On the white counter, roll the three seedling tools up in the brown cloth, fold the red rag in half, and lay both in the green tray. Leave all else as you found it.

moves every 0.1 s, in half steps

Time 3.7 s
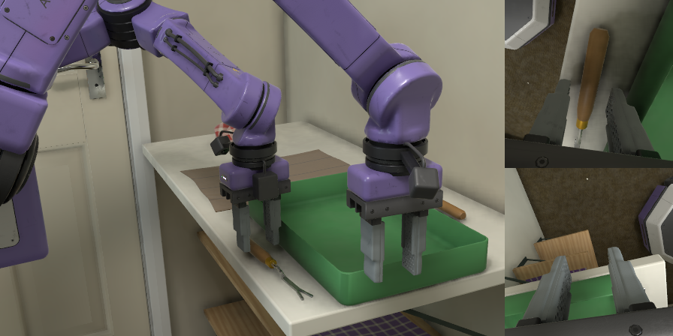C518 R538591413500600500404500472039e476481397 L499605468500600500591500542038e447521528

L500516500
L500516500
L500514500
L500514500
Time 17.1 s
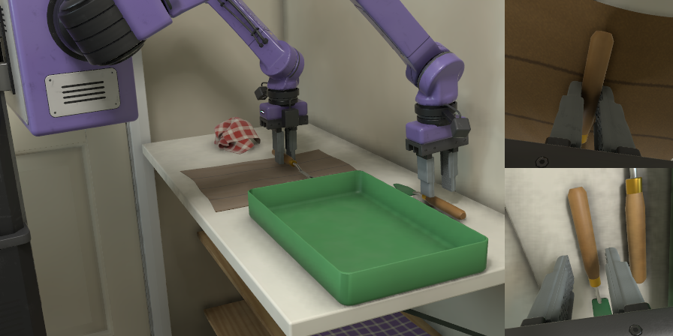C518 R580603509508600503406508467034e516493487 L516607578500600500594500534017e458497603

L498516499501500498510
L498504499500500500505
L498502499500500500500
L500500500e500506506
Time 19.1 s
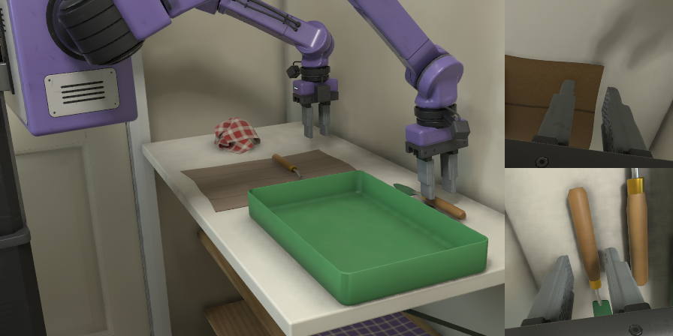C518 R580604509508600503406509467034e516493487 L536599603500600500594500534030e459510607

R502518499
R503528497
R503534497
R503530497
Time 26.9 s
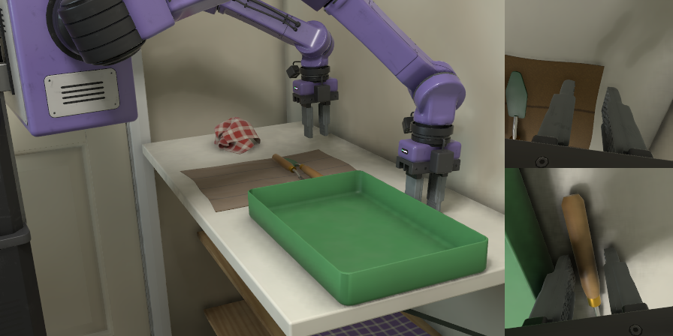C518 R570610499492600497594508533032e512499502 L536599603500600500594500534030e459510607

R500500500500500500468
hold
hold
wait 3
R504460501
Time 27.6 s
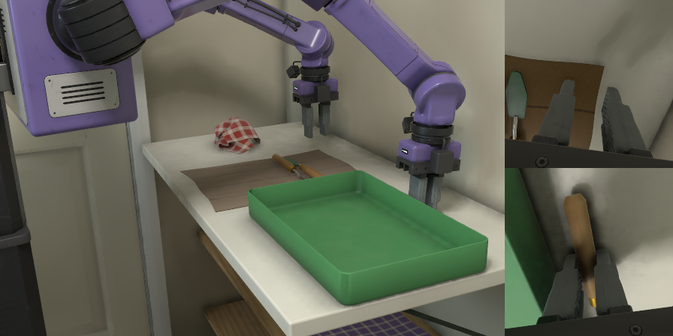C518 R570610499492600497594508533017e512499502 L536599603500600500594500534030e459510607

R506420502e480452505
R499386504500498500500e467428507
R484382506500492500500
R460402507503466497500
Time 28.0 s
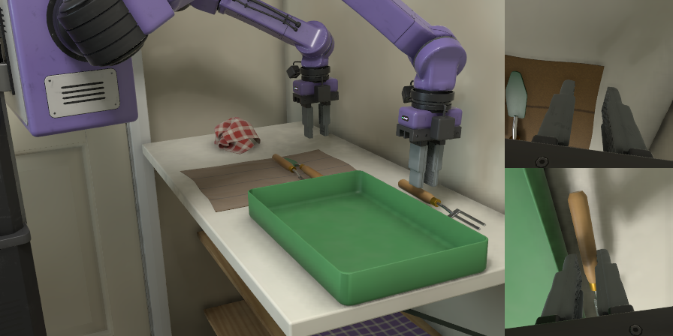C518 R570593500493600497593508535010e507490503 L536599603500600500594500534030e459510607

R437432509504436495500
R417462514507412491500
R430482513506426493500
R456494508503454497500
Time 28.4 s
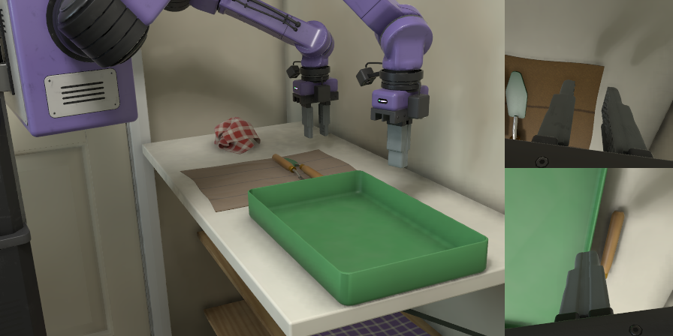C518 R560587501498600499575503566000e498476503 L536599603500600500594500534030e459510607

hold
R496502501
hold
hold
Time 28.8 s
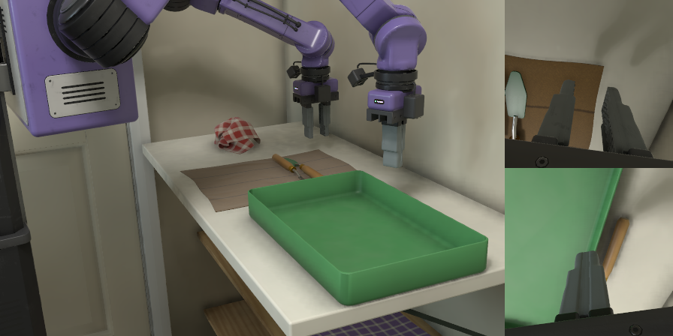C518 R558587502498600499569502572000e497474503 L536599603500600500594500534030e459510607

R502500499500504500514
R524506495497520503500
R550514491495542509515
R568522488492558512500
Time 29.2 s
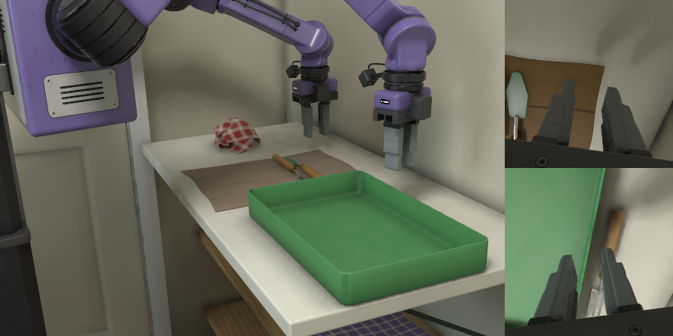C518 R562588501495600498578505563027e499477503 L536599603500600500594500534030e459510607

R570528487492562512503
R558542487493550510500
R538556490495534505500
R516570494497518503500
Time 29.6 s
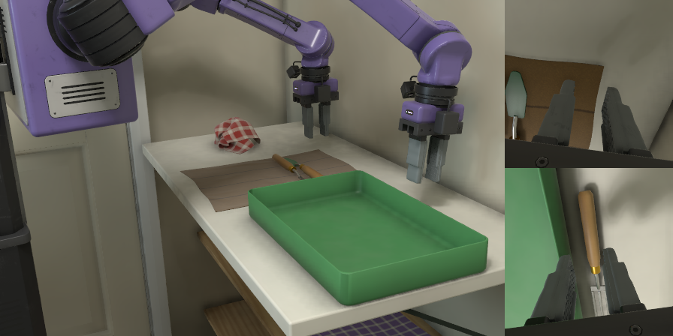C518 R571595499489599496591512540030e508490502 L536599603500600500594500534030e459510607

R504574495
R499556498
R498532499
R498512499501500498500
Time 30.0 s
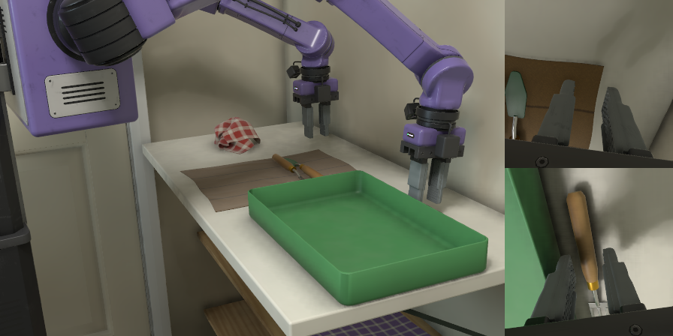C518 R571603499488599496592513538030e511497502 L536599603500600500594500534030e459510607

hold
hold
hold
R500512500
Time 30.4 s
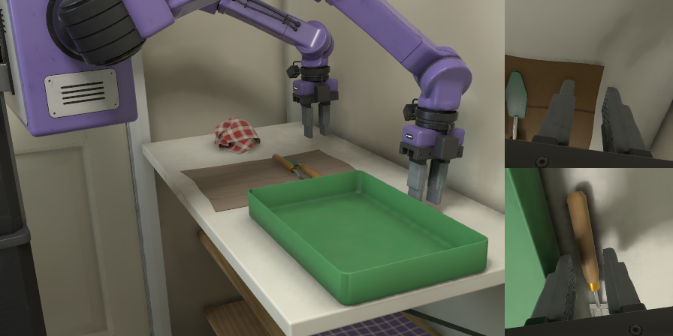C518 R571604499489599496592512538030e511497502 L536599603500600500594500534030e459510607

R498524499
R494534498
R494534498
R494526498
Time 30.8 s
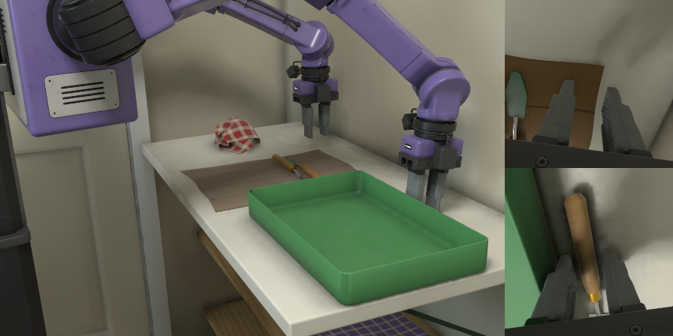C518 R570608499488599496592512538030e512499502 L536599603500600500594500534030e459510607

hold
hold
hold
hold
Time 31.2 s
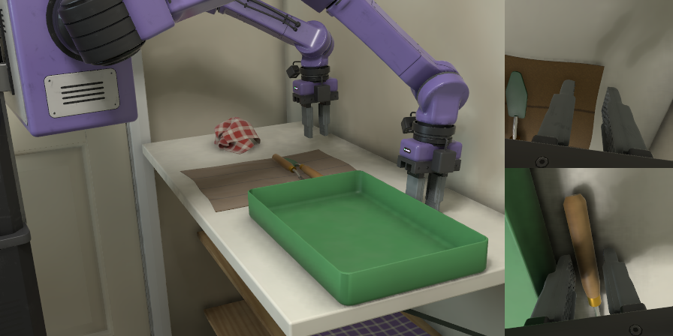C518 R570609498489599496592512538030e512500502 L536599603500600500594500534030e459510607

R500502500500502500470
hold
hold
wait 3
R506460502
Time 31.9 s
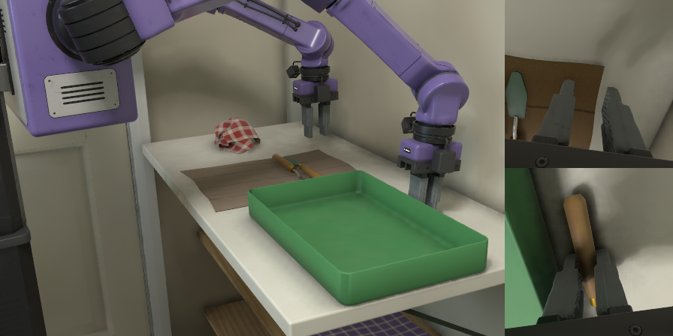C518 R570609498489599496592512537017e512500502 L536599603500600500594500534030e459510607

R508418502500498500500
R501382504500494500500e467424505
R481378507502484499500e455412510
R452402509506456493500e440402512
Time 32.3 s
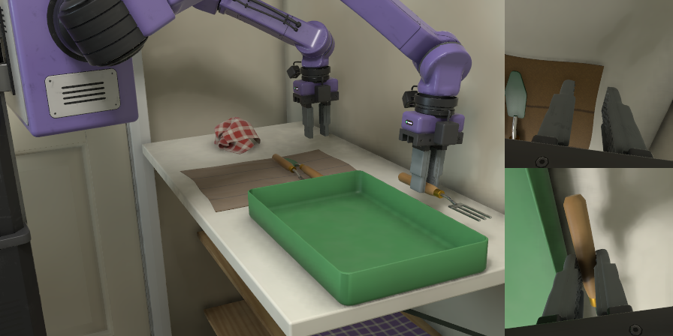C518 R570595499489599496591511540017e508490502 L536599603500600500594500534030e459510607

R426434512509428490500
R407464519510404486500
R398482531510392486500
R399492546507388490500
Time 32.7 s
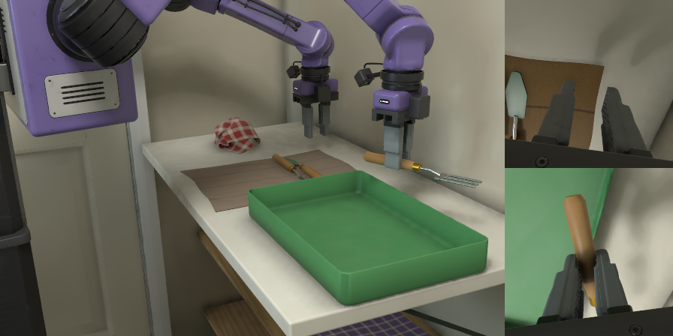C518 R560587501497600498571504570017e497474503 L536599603500600500594500534030e459510607

R408498559504386495500
R421502573500386500500
R428502584499386502500
R431504588499388502500
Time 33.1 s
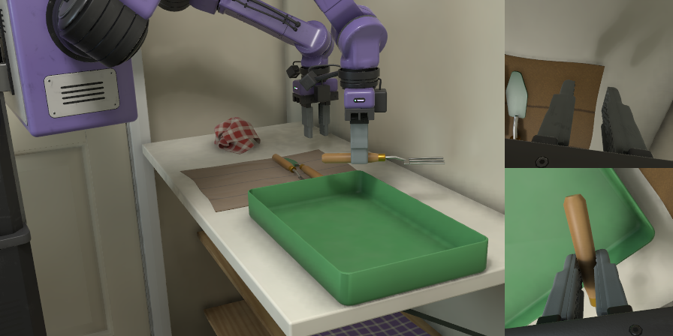C518 R544587512500600500508500600017e490468502 L536599603500600500594500534030e459510607

R432502591502388501500
R432502591502388501500
R432502591502386501500
R432504591500386500500
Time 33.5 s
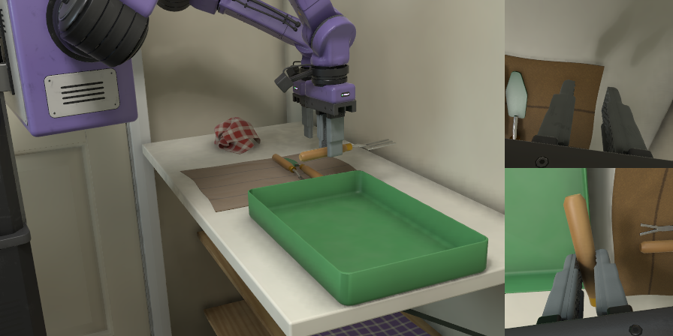C518 R533587527500600500448500586017e487466503 L536599603500600500594500534030e459510607

R434504591500388500500
R438506593500388500500
R441510589500388500500e498514522
R451516586500388500500e506522523
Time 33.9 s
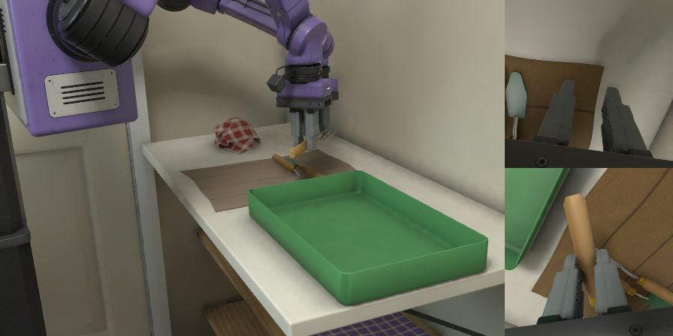C518 R523588541500600500408500539017e486467506 L536599603500600500594500534030e459510607

R459524578500388500500e516530523
R470538570502396501500e526540524
R477552560502408501500
R484574541502436501500
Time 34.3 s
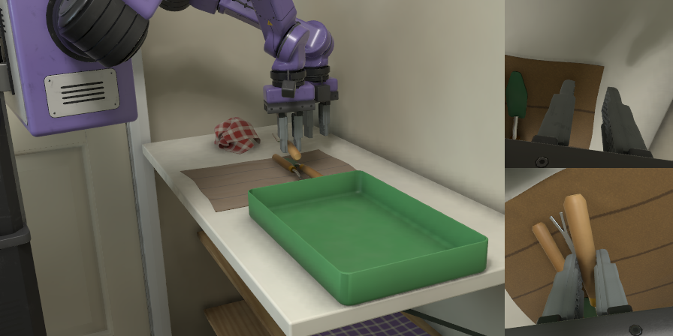C518 R517594553500600500402500481017e489472510 L536599603500600500594500534030e459510607

R491588524e532566532
R495584511500486500500e533562524
R499566504
R500538500
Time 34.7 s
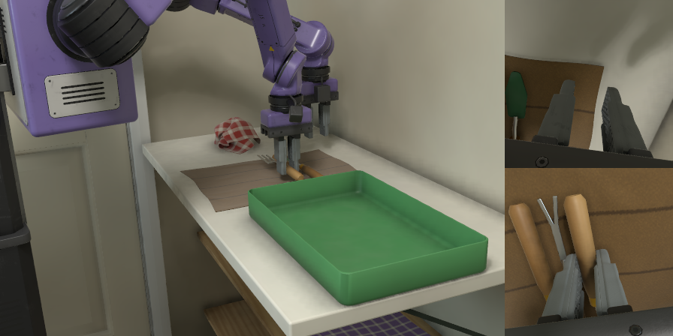C518 R516607556500600500406500466017e494482514 L536599603500600500594500534030e459510607

R501518498501502498510
R499506498500500500505
R498502499500500500500
hold
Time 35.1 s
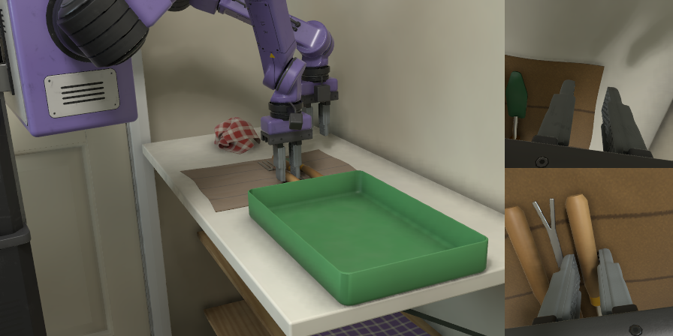C518 R516609556500600500406500466022e495484515 L536599603500600500594500534030e459510607

R500496500
R500474500
R504450499
R524436496
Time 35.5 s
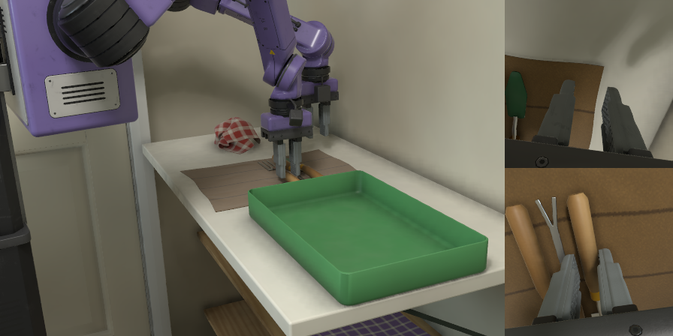C518 R516607556500600500406500466022e494482514 L536599603500600500594500534030e459510607

R548436491500500500503
R583458486
R611482482500500500505
R627502478
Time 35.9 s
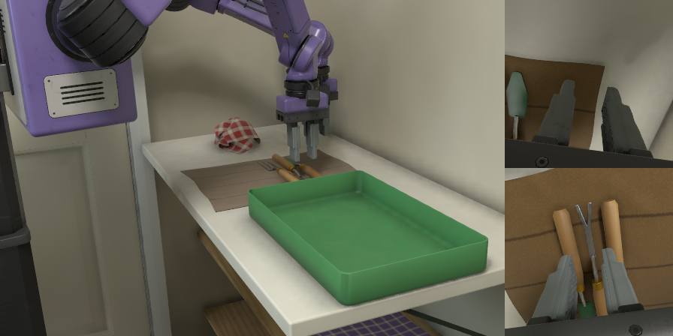C518 R524598555500600500406500466028e498479508 L536599603500600500594500534030e459510607

R636508476
R636510476
R629510477
R593508481
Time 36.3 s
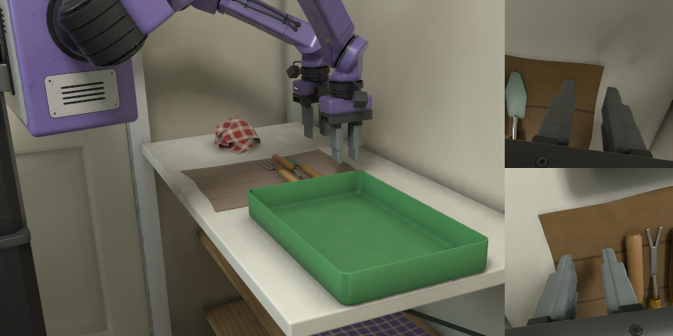C518 R548599551499600500406499466028e507489503 L536599603500600500594500534030e459510607

R553504488501500498503
hold
hold
hold
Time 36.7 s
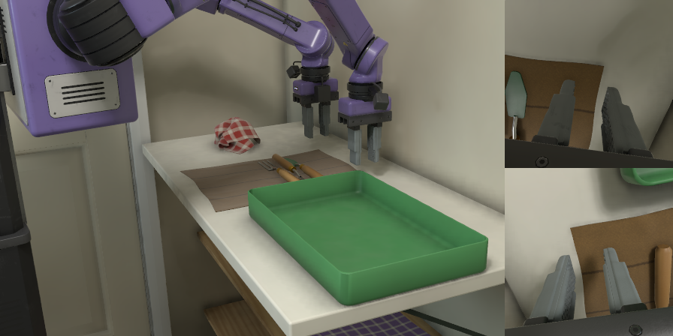C518 R554600550500600500406500466031e510492502 L536599603500600500594500534030e459510607

hold
hold
hold
R499528498 L499528496
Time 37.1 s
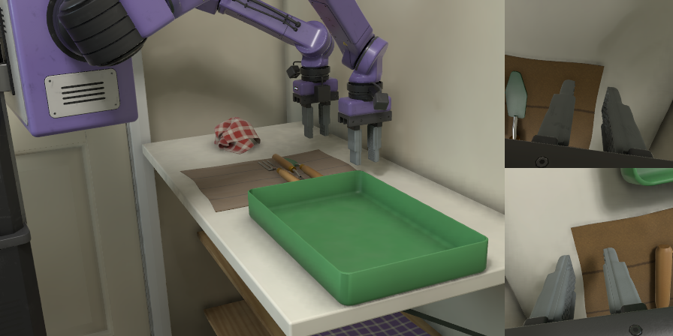C518 R555600550500600500406500466031e510492502 L536599603500600500594500534030e459510607

R499552496 L498556491
R499566496 L498570491
R501558496 L502562494
R501538498 L501540496
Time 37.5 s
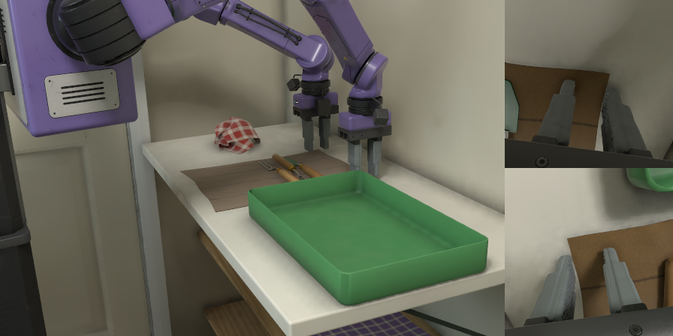C518 R555608549500600500406500466031e511498503 L536608602500600500594500534030e461516605

R496518499 L497520497
R485508496500500500497 L483510493
R476508491 L476510491
R477508491 L477510493
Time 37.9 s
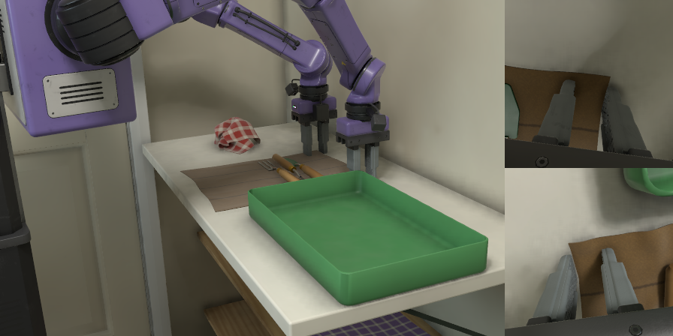C518 R553610549500600500406501466028e511498503 L534610601501600500594499534029e461515605

hold
R492508498499502502490 L490510497499500502490
R496508499499500502490 L496510499499500502490
R500508500499500502491 L500510500500500500490
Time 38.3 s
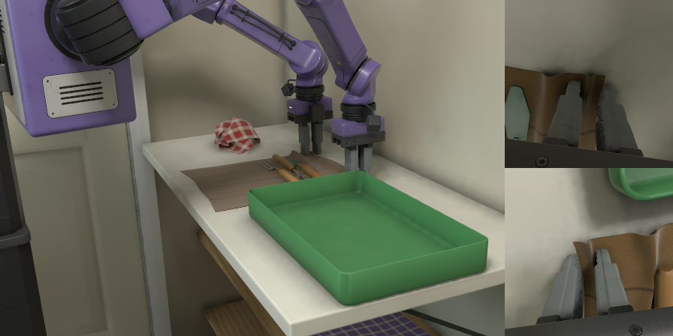C518 R551610548500600500406500466018e510497503 L532610601500600501594500534019e460513606

R500508500500500500491 L500510500500500500490
L500510500498500499493
L500510500499500502495
hold
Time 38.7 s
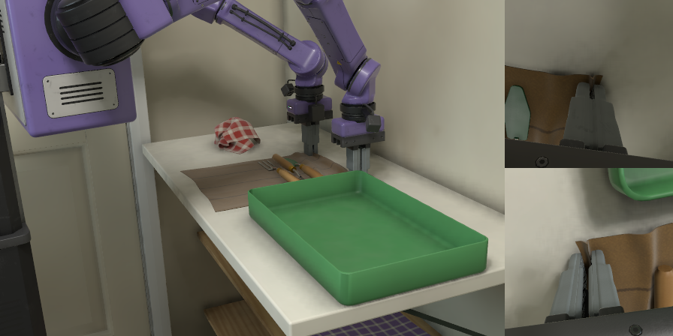C518 R551610548501600500406501466009e510497503 L532610600501600500594499534003e460513607

R500508500499500502495
hold
L502510501498500499500
hold
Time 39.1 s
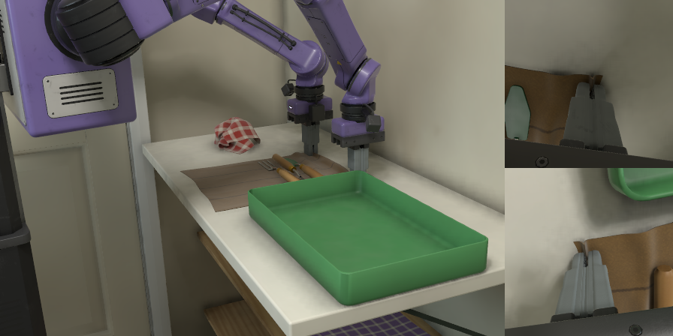C518 R551610548500600500406500466003e510497503 L532610600500600501594500534003e460513606

hold
hold
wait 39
R496482499 L496484499
R488458497 L488460497500500500500
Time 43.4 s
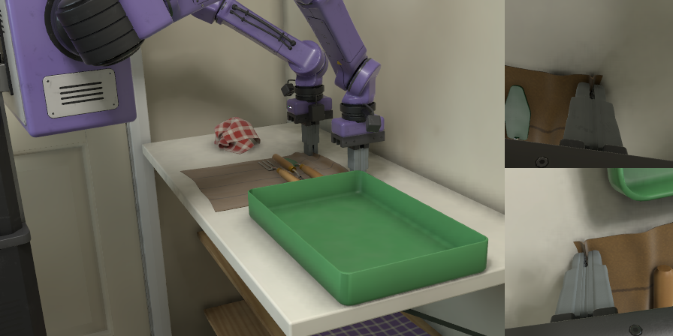C518 R551610548500600500406500466003e510496503 L532610600500600500594500534003e460513607

R477434493501500498500 L476436491501500498500
R460426487501500496500 L460426487501500496500
R445432480502500494500 L443430480502500494500
R434446477503500490500 L434444477504500493500e456406523
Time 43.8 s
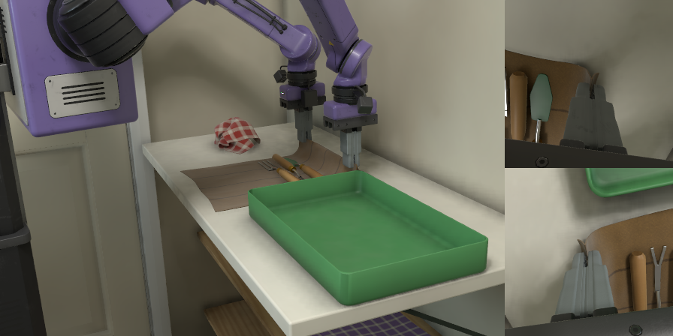C518 R546599546502600501406502466003e506485501 L527599599502600501594497534003e456500610

R426468475504500487500 L426468475506500487500e456410515
R423490472505500483500 L422490474507500483500
R425512472507500481500 L422512474505500481500
R430528474507500483500 L428526475505500483500
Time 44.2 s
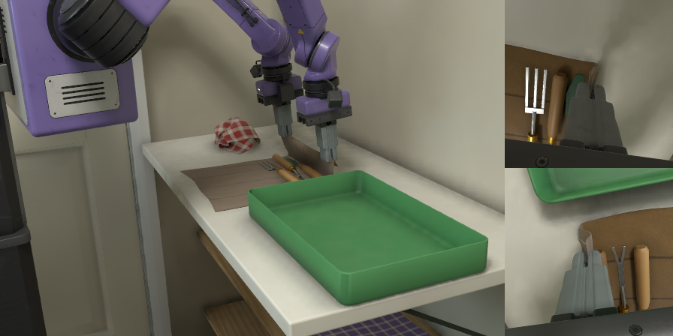C518 R536596543509600503406510466003e497473502 L517596595510599504594490534003e450486611

R444540478506500485500 L440540479504500485500
R455546481504500487526 L455548483504500487526
R472536488503500490500 L470538489
R485522494
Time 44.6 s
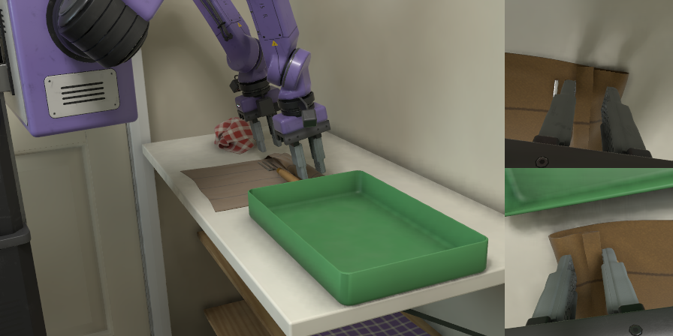C518 R526602539518598507408520467029e489473510 L508603591519598507592480533029e450481603

L492508498501500498500
R490502497499500502500 L492502498499500502500
R464498488496500515500 L464498488496500515500
R428490475489500530500 L428490475489500530500
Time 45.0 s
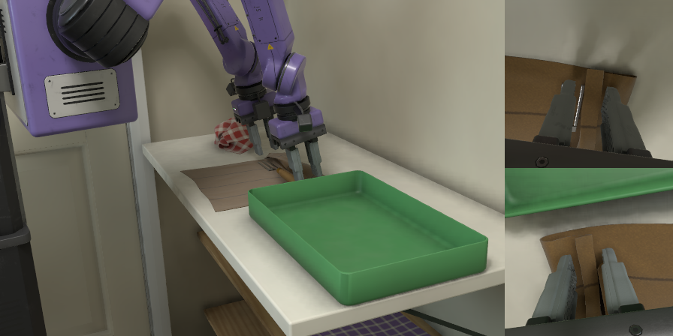C518 R524603538518598506408519467029e489473510 L506603591518598506592481533029e450481603

R394478463488500534500 L394478463488500534500
R373470457489500530500 L373470455489502530500
R357476453 L358476451e459448499
R357488453 L357488455
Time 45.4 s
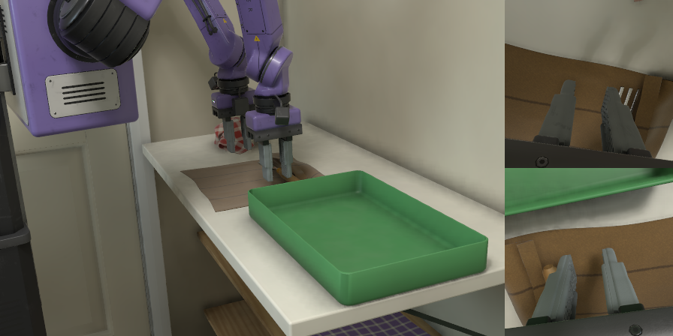C518 R509600533503600501406503466029e489467503 L491600586503600501594497534029e445476607

R394498463e460478507 L391498467
R440502479e493490496
Re523500479
Re535506471
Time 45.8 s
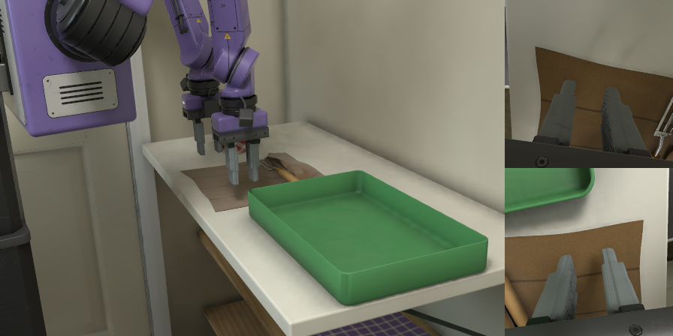C518 R493599527501600500406501466029e485464504 L474600580501600500594499533029e442471603

Re543510465
Re547512459
Re552516455
R485502496e541514464 L485500496
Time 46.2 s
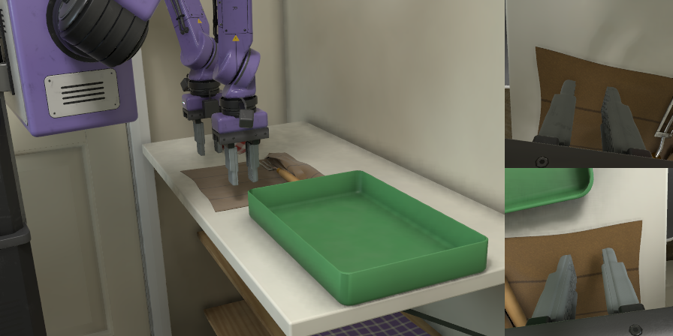C518 R493599527500600500406500466029e492466498 L474600580501600500594499533029e442471603

R447504483e492498506 L445504482
R414506473e446484545 L412506475
R420504473 L417506478
R449502481 L447502489500498500500
